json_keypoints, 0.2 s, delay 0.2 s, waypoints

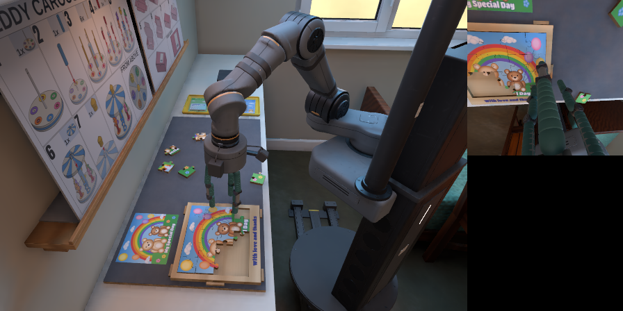R 163 473 46, 0 0 -100, 100 10 0, 59. Base. Camera -301 779 633, 64 -46 -61, -58 -82 1
{"arm": {"points": [163.5, 472.5, 166.4, 123.9, 469.3, 46.5, 202.6, 476.8, 46.3]}, "base": [0.0, 0.0, 0.000]}

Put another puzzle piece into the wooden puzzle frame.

{"arm": {"points": [300.7, 425.0, 166.4, 261.3, 427.0, 46.4, 340.3, 423.4, 46.4]}, "base": [-0.4, 0.3, 0.000]}
